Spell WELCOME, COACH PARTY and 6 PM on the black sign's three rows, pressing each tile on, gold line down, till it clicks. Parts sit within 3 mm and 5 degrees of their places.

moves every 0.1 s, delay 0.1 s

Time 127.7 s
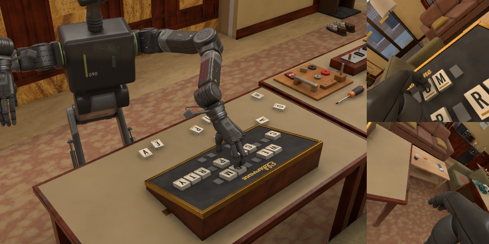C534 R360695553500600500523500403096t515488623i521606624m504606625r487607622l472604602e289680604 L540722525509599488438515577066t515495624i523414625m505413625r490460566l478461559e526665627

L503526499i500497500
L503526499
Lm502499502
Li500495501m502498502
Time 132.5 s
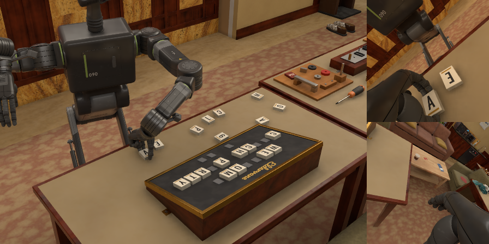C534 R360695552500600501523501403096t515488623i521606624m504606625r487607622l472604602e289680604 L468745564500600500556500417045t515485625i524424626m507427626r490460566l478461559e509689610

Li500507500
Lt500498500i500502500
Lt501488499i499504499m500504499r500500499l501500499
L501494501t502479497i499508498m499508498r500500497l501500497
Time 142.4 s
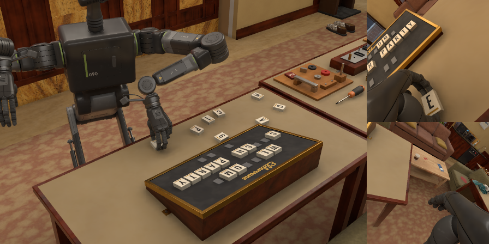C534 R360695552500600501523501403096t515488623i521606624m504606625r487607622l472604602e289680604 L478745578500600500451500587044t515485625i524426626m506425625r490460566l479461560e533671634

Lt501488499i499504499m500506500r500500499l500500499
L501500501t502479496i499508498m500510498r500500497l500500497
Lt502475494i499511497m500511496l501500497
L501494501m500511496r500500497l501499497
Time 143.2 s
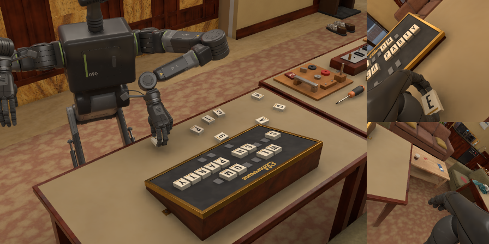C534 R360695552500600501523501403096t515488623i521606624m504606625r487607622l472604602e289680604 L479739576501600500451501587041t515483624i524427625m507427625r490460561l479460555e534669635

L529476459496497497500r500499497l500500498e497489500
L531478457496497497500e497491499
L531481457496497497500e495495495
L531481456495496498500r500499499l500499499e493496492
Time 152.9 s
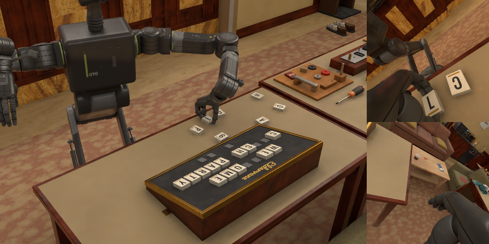C534 R360695553500600500523501403096t515488623i521606624m504606625r487607622l472604602e289680604 L528745622500600500568500426043t515484624i524426626m506426625r490460566l479461559e548687675

Lt501477495i499511498r500500497l501500497
Lt501476494i499513497m500513496r500500497
Lr500500497l501499498
Lr500500497l500500498
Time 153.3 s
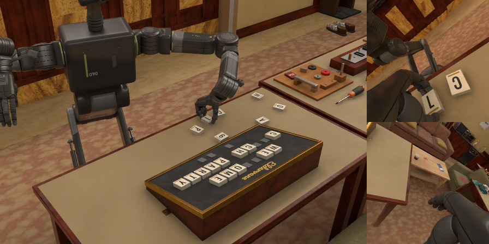C534 R360695553500600501523501403096t515488623i521606624m504606625r487607622l472604602e289680604 L528745622500600500568500426041t515482624i524426626m506426625r490460562l479461556e548687675

L500500500
Lr500499497l500500498
hold
hold
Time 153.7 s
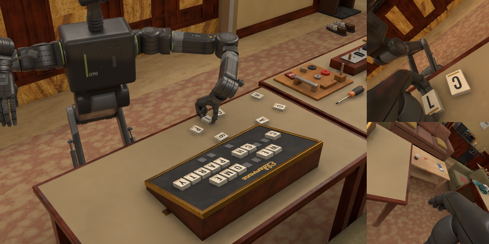C534 R360695553500600500523501403096t515488623i521606624m504606625r487607622l472604602e289680604 L528745622500600500568500426040t515482624i524427625m507426625r490460559l479460553e548687675

L500489500500499500500r499499499l500499499
L501479497500495500500
L505475486499483499500
L509477474498470499500t502476495r500499499l500499499
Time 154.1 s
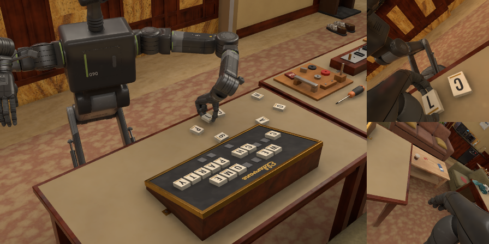C534 R361695552500600501523501403096t515488623i521606624m504606625r487607622l472604602e289680604 L528741621500600500570500428040t515482624i524427625m507426625r490459557l479459552e548687676

L512480465497462499500e500493495
L514483463497460499500e500493495
L515485461497460498500e500494495
L514486462496461499500e500496496
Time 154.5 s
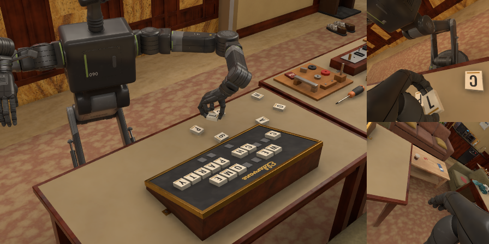C534 R361695552500600501523501403096t515488623i521606624m504606625r487607622l472604602e289680604 L533733608502600497595497469041t515482624i524427625m507427625r490458556l478458551e548684674

L514486461495460499500
L514486461495460499500
L514488461495461499500
L514489461494461500500
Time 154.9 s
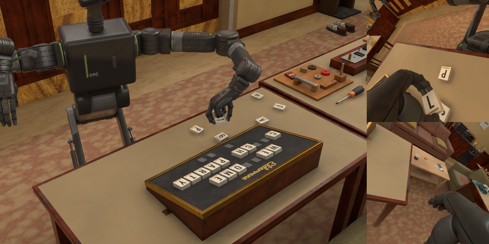C534 R361695552500600500523501403096t515488623i521606624m504606625r487607622l472604602e289680604 L539727592506600495597495525041t515482624i524427625m507427625r490458556l478458551e548683672

L515489461493461500500e500495499
L515489461493461500500e499494499
L514490461493461501500e499494495
L514491461493461501500t503476494i498511498m499513496r500499499
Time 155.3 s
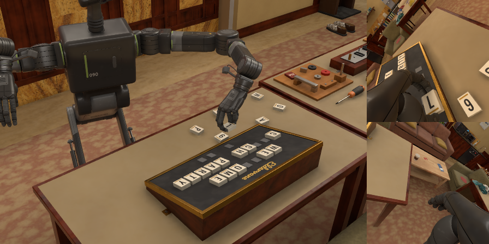C534 R361695552499600501523501403096t515488623i521606624m504606625r487607622l472604602e289680604 L545723576509599492569500572041t515482624i524427625m507427625r490458556l478458551e548681671

L514493461493461501500
L514491460492461501500
L514492459491461501500
L514493460491461502500
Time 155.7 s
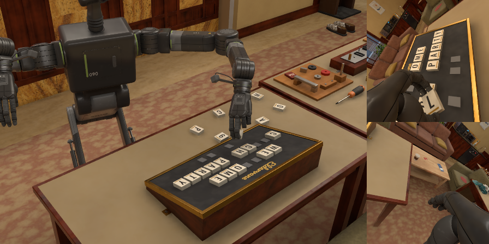C534 R361695552499600501523501403096t515488623i521606624m504606625r487607622l472604602e289680604 L551720559512599489520509598040t516482624i523426625m506427625r490457556l478458551e547679665

L514495460491461502500e489489464
L514496460491461502500
L514498462492464502500
L513503467493468502500
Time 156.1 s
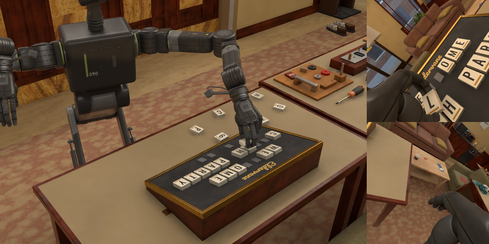C534 R361695552499600500523501403096t515488623i521606624m504606625r487607622l472604602e289680604 L558717543515598484466520592040t516482624i523426625m506427625r490457556l478458551e543675652

L510506476495479501500
L507508485497490500500t500476495
L504506494
hold
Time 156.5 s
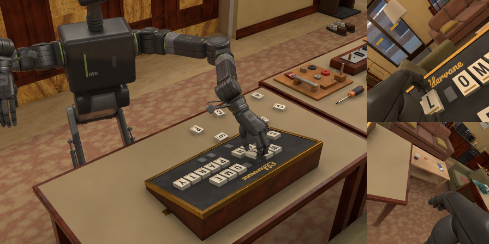C534 R360695552500600501523501403096t515488623i521606624m504606625r487607622l472604602e289680604 L562720532518597483439524575040t516482624i523426625m506427625r490457556l478458551e537677638

hold
hold
hold
L502503501501501499500
L504506501501502498500
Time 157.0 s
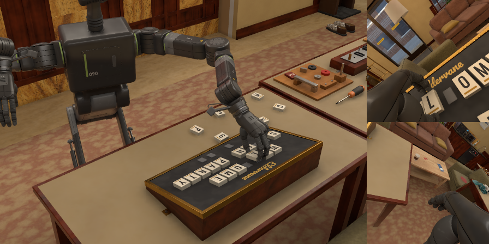C534 R360695552500600501523501403096t515488623i521606624m504606625r487607622l472604602e289680604 L562720531518597483439525575041t515482624i523426625m506427625r490457556l478458551e536677637

L503508501501502498500
L502507500
L501505500
L501504500
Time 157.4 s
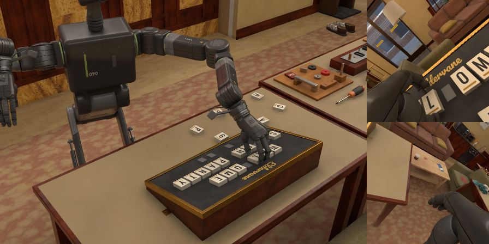C534 R360695552500600501523501403096t515488623i521606624m504606625r487607622l472604602e289680604 L564724531520597483441525577040t515482625i523427625m506427625r490457556l478458551e536679637

L501504500
hold
hold
L501502501t501482496i500508498m500510497
L500500501t500494499i500503499m500503499
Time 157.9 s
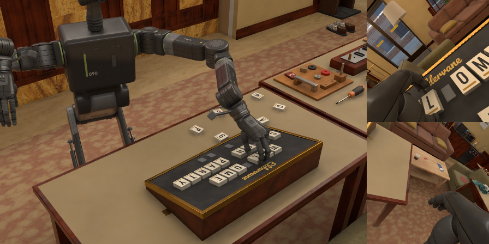C534 R360695552500600501523501403096t515488623i521606624m504606625r487607622l472604602e289680604 L564724531520597483441526577040t515482624i523427625m506427625r490457556l478458551e536679637

L500499501t500501500i500499500m500499500
Lt500501500m500499500
L500499502t500501500i500498500m500498500
L500497502t500502500i500497500m500498500
L499491503t500505500i500494500m500494500r500501501l500501501
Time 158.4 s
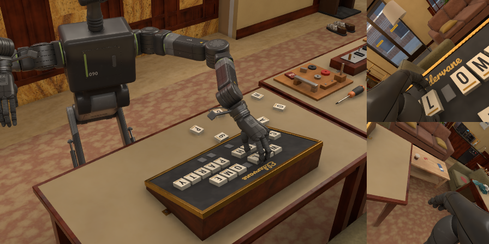C534 R360695552500600501523501403096t515488623i521606624m504606625r487607622l472604602e289680604 L564724531520597484441525577045t515485624i524425625m506425625r490457556l478458551e536679637

L496485505500500501500t500509500i500490500m500490500r500501502
L492487512502500504500t500508500i500490500m500490500r500501505l501502505e504489507
L488494517504499507500i500494500r500501504l501501504
L487502520505499508500r500501507l501502504
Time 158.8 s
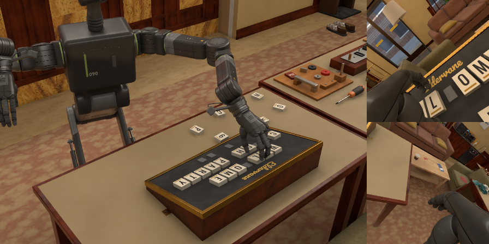C534 R360695552500600501523501403096t515488623i521606624m504606625r487607622l472604602e289680604 L562720533518597484440523577063t515492624i524415625m506415625r490458558l478460553e537677639

L487507518505500508500l500501504
L493511511503500505500r500501504l500500504
L499513502r500500502l500500502
L503518498
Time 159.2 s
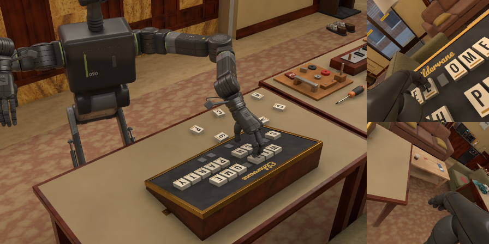C534 R360695552500600500523501403096t515488623i521606624m504606625r487607622l472604602e289680604 L557722539508599490438513577067t515495624i524413625m506413625r490460565l478461559e539676643

L504525497
L504526498
Li501497501m501497501
hold
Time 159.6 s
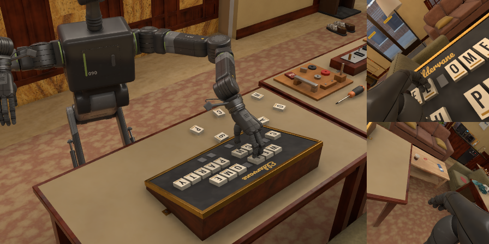C534 R359695554500600500523500403096t515488623i521606624m504606625r487607622l472604602e289680604 L557723539510598486438517577065t515495624i523415625m506415624r490460566l478461559e539678643

Li501496501m501496502
Li501495501m502495502
L502517501i501494501m502494502
L499503503i501493501m502493502
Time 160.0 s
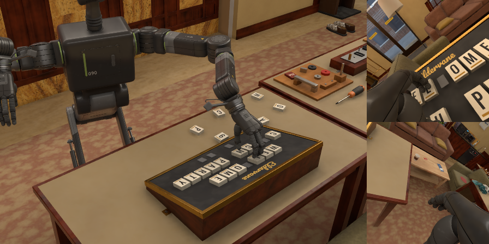C534 R360695553500600500523500403096t515488623i521606624m504606625r487607622l472604602e289680603 L557723538511598485438518576064t515495624i523416625m506416624r490460566l478461559e539678643

L499493510506502503500m502493502
L501487521505506502500i501495500e509490521
L505485536504510501500i500500499e514490535
L509489549503514500500i499503499m499503499
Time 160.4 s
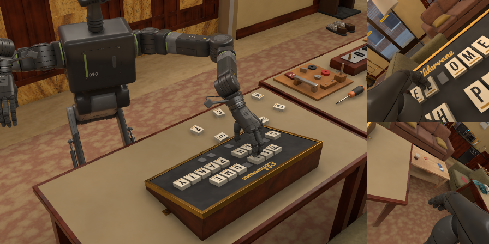C534 R361695552499600501523501403096t515488623i521606624m504606625r487607622l472604602e289680604 L557721542508599490441513579071t515495624i524409626m508409627r490460566l478461559e541676647

L512494556503517500500
L514500558503517500500m499503499
L514502556503517500500
L513503556502517500500
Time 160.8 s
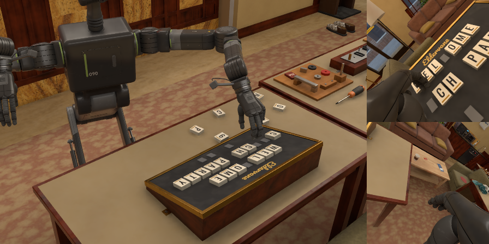C534 R360695553500600500523500403096t515488623i521606624m504606625r487607622l472604602e289680604 L561718564507599492459510591068t515495624i523412625m507411626r490460566l478461559e547677668

L513503556502517501500
L513504556503517501500
L513505555503517500500
L513506555502518500500
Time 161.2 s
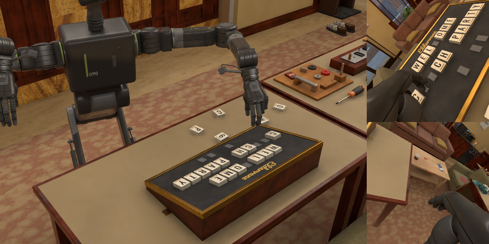C534 R361695553500600501523501403096t515488623i521606624m504606625r487607622l472604602e289680604 L567720587505600494482507598068t515495624i523412625m507412625r490460566l478461559e548680690

L514505556502518500500
L514505555502517500500
L514506555503517500500
L514507555503517501500e490507526
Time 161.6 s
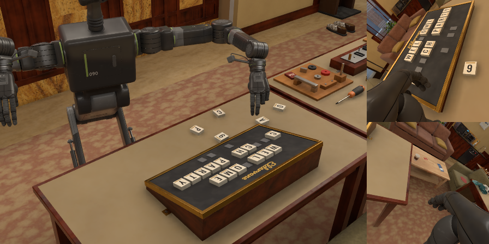C534 R361695553500600500523501403096t515488623i521606624m504606625r487607622l472604602e289680604 L572722609504600495506505600068t515495624i523412625m507412625r490460566l478461559e544683706

L514508555502518501500e492507522
L514508554502518500500e492507519
L513507553502517500500e494505516
L513510555502517501500
